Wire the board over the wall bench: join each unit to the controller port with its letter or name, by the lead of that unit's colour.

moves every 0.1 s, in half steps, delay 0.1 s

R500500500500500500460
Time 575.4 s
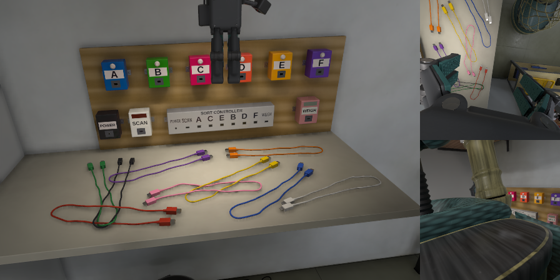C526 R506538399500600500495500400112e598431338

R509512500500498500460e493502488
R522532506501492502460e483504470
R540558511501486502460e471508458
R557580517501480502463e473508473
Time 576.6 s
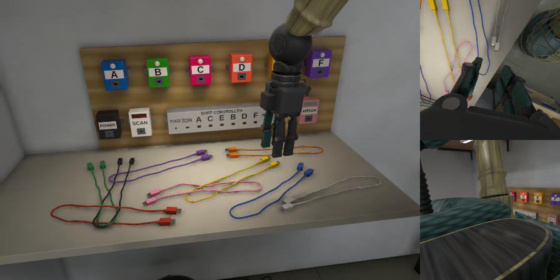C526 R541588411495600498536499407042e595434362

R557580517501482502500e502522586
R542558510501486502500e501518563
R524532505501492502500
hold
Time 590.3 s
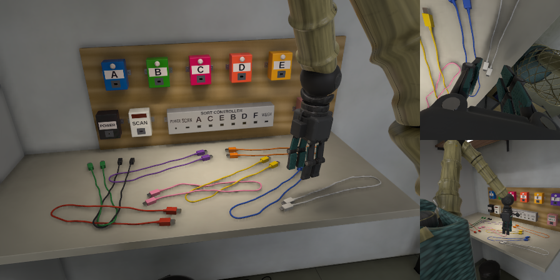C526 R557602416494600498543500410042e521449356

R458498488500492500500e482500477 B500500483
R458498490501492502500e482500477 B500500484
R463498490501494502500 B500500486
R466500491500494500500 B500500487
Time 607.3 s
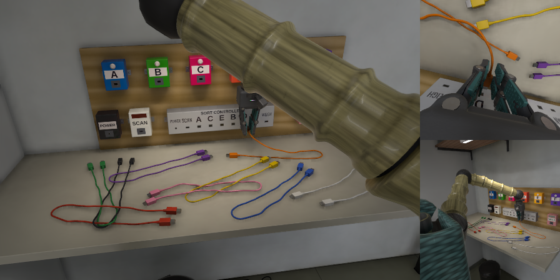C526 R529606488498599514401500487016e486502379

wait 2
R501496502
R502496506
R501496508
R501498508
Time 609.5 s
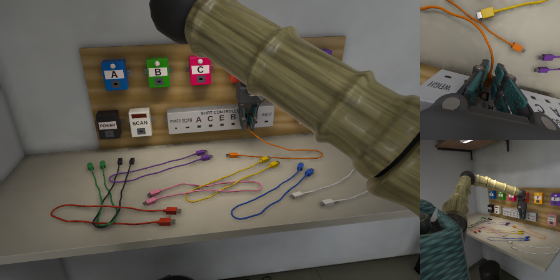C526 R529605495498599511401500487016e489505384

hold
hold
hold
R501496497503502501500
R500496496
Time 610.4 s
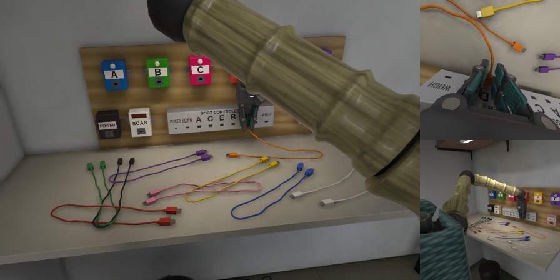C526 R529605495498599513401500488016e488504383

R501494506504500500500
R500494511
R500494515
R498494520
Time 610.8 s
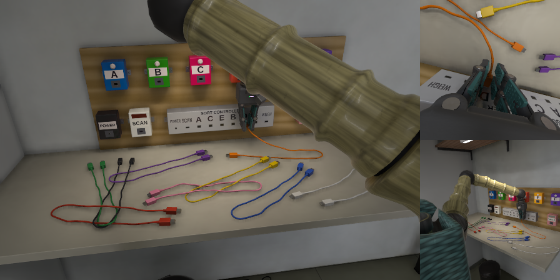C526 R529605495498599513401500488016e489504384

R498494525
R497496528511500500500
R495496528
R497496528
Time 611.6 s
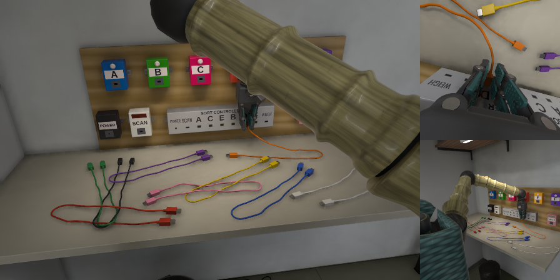C526 R529605496498599513401500487016e489505385

hold
hold
R501496502504500500500
R501496506507500501500
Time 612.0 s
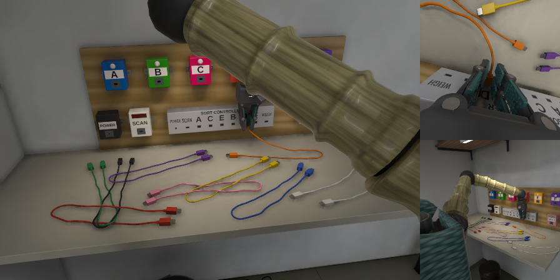C526 R529605496498599514401500487016e488504383

R500498511509502500500
R499498513511502500500
R501498506509500500500
R500496496
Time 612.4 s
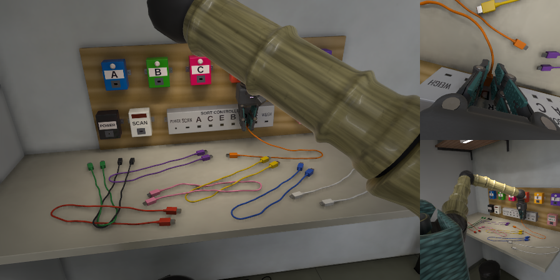C526 R529606497498598518401500488016e488504383

hold
hold
R502494495502500499526
hold
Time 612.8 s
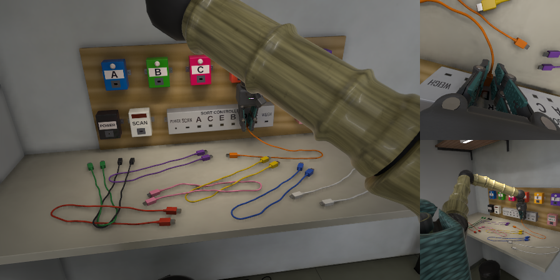C526 R529606497498598520401500487016e488503382

hold
hold
R498496496
R501480493e498496494
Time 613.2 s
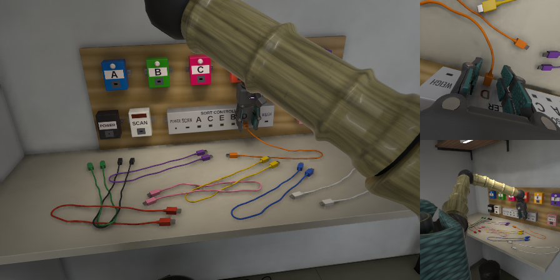C526 R529605496498598520401501487042e487503381

R503460488e497482482
R504446479e497472473
R504436470500498500500e497468468
R502438454498486501500e500456461
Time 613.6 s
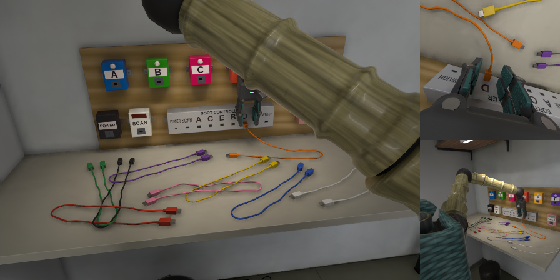C526 R530598494498598520401501487042e487499377

R505446435497472499500e508444457
R505468411495450498500e516432452
R504490394494432496500e526426449
R499514396492424497500e530432459
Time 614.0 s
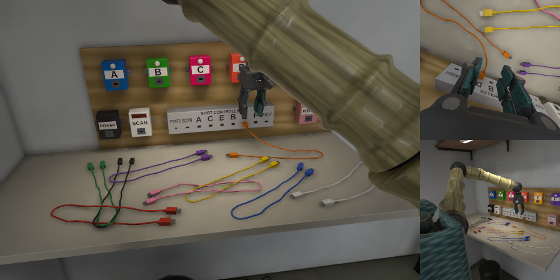C526 R531588480494598518406501466042e488486367

R491530419491420495500e530448478
R481548471492420492500e531478517
R471554523495422493500e530506555
R470546567495424493500e533524577
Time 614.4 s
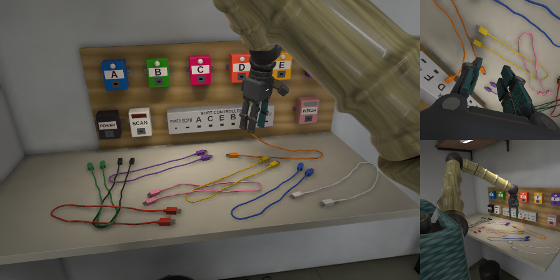C526 R529593464490599509440501420042e495475363

R476530586497428493500e536528583
R484516574498444494500e529526566
R490504552501462497500e519518544
R493498525502482499500
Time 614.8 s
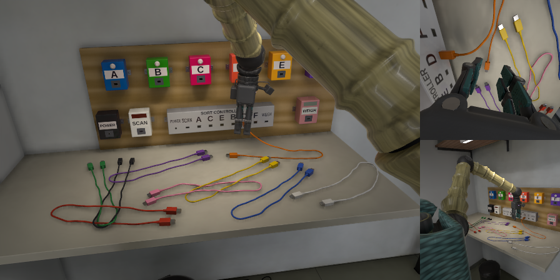C526 R524601480493600500487500401042e501481379

R496494502503494501500
hold
hold
hold
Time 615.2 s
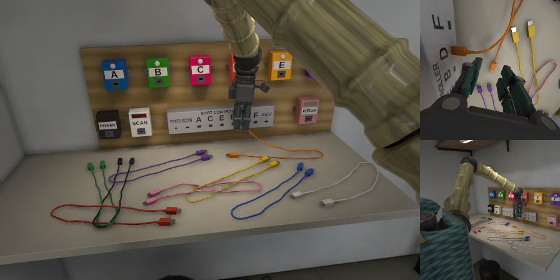C526 R523601484493600500496500400042e503481380

hold
hold
hold
R502508506
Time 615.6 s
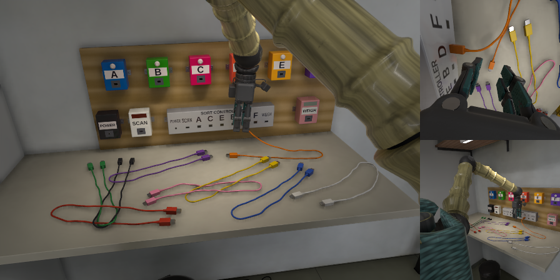C526 R523600482493600501496501400042e503480379

R503512512
R502512510
hold
hold
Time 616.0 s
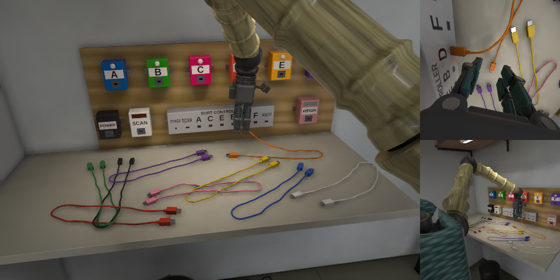C526 R523602484493600501496500400042e503482382

hold
R499508487500500500486
R497528484
R497550484e495530524
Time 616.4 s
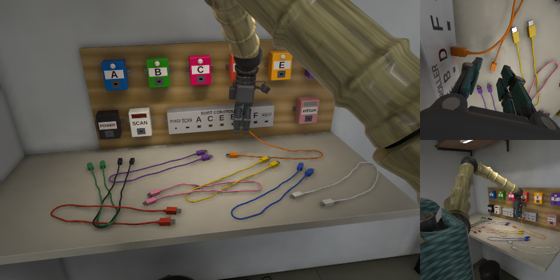C526 R523603484493600500496500400040e503481381

R498564486e492538527
R498570490
R499564498
R503554501
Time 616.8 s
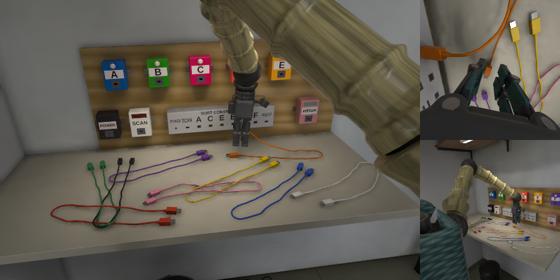C526 R522615480493600501496500400028e502487385

R501540497
R499520494
R499508492
Re493514505
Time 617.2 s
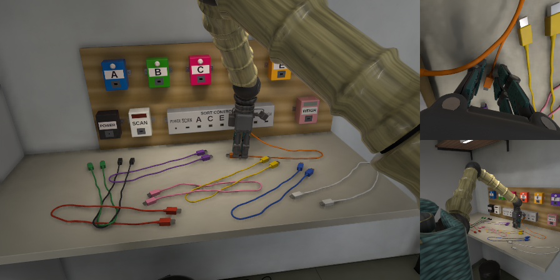C526 R523625481493600500496500400028e503490388

hold
hold
R500498496
R501500497
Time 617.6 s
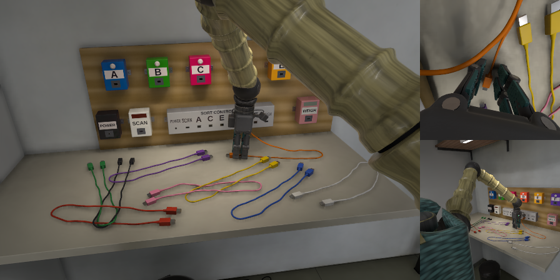C526 R522625480493600500496500400028e501490387

hold
hold
R502504504
hold
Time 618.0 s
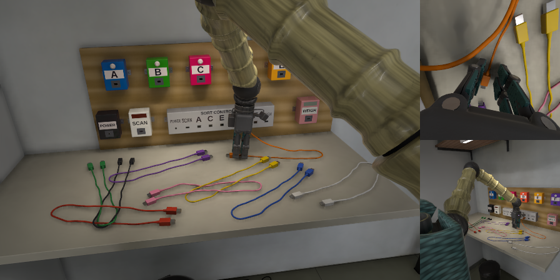C526 R522624479493600501496501400028e502491388

R501504502
hold
hold
R499494494502500499472
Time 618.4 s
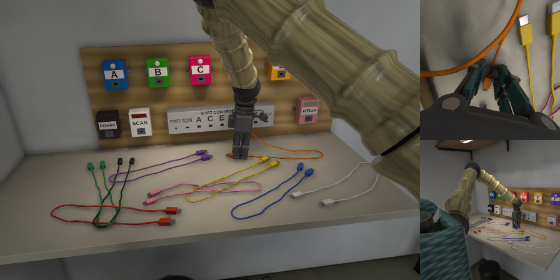C526 R522626480493600500496500400028e502491389

hold
R500496496
hold
R502486499
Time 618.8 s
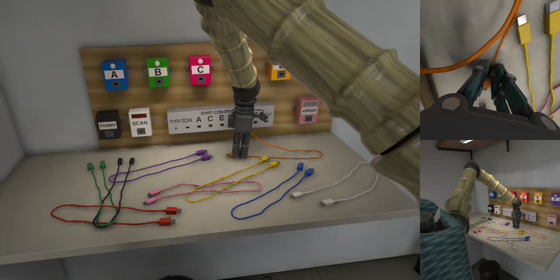C526 R522625480493600501496501400016e501490388

R500466500
R501440502
R501422502e501468471
R506412498498506501500e496468465
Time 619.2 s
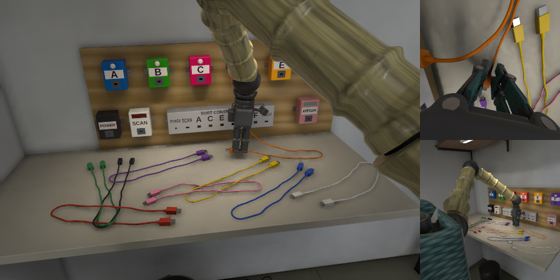C526 R522618480493600501496501400016e502487385

R509410492500516500500e491470460
R521428484500536500500e487478464
R535462476500558500500e477498471
R545492472500574500500e470516480
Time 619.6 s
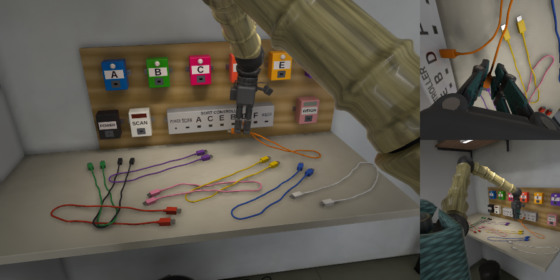C526 R525600478493600502482501402016e500480377

R547508473498578501500e467524484
R549512472497578499500e468526487
R550510470499578498500e469530489
R550508470500578500500e467532490
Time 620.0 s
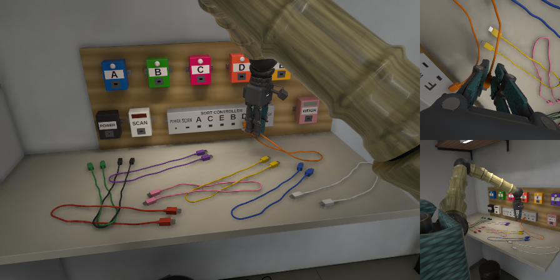C526 R535600473495600505432500427016e494484373

R548508470500578500500e469534494
R549510472500578500500e472534495
R549510472500578500500e473536499
R548508470499578498500e477538501
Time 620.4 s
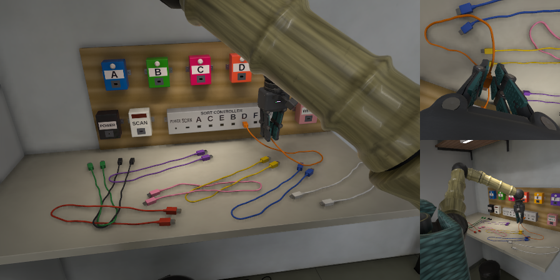C526 R545602467498600507403500477016e488491371

R548508470499578498500e477538503
R548510470500578500500e481540506
R548510470500578500500e484538509
R548510470500578500500e488538512
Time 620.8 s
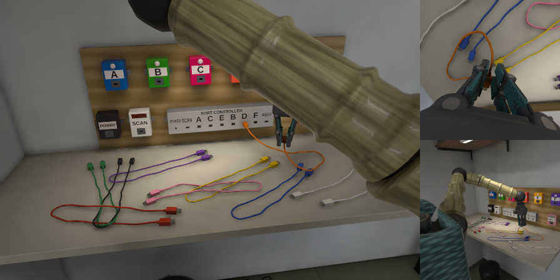C526 R556604461503600507407500536016e483499372

R550508470500578500500e489538516
R550508470498578501500e493538518
R548508470498578501500e496536521
R548508470500578500500e498534520
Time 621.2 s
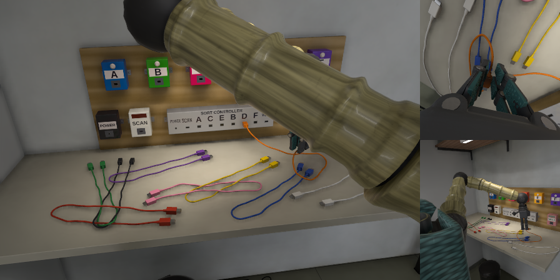C526 R567606454506600504442500582016e481507375

R548508470499580498500e501532523
R548510470500580500500e505534526
R548510470500578500500e508532529
R548510470500578500500e511530530
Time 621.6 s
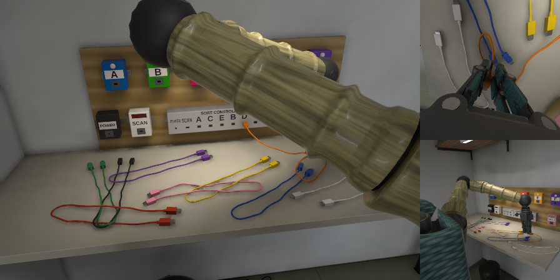C526 R577608448507600501499500600016e481514380

R548508470500578500500e514528533
R548508470500578500500e517526534
R548508470499578498500e519524533
R548512470500578500500e522524536
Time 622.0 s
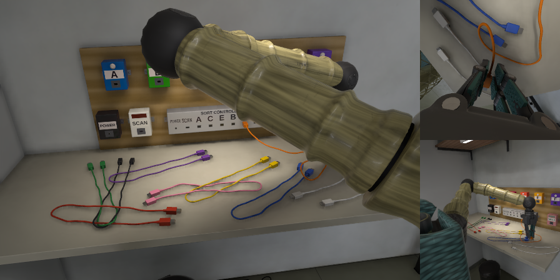C526 R588611442506600497555499584016e484520387

R548514470500578500500e526524539
R543526473500570500500e527524538
R533544479500554500500e523524534
R520550487500534500500e521524528
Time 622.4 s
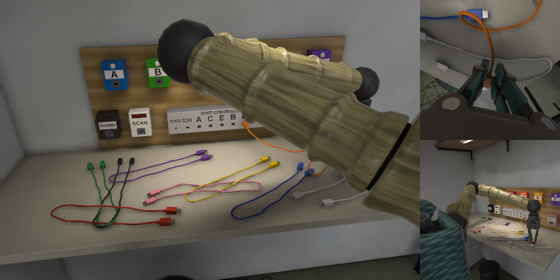C526 R599616436503600494593500537016e490527397

R510546493500516500500
R501532497
R499512498
hold
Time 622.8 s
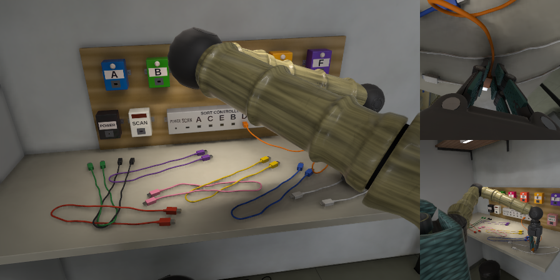C526 R601625435502600494597500526016e492529400

hold
hold
hold
hold
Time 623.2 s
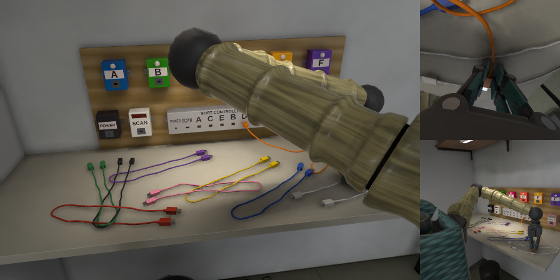C526 R601624435502600494597500526016e492529400

R499496498
hold
hold
R502498499
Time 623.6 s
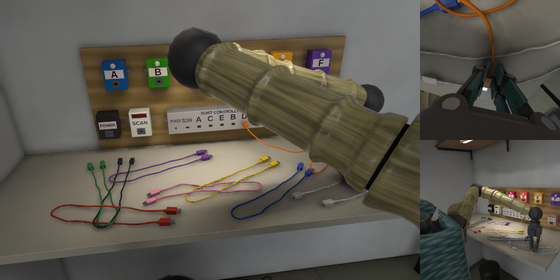C526 R601624435502600494597500526016e492529399

hold
R502498499500500500526
R499500498
hold
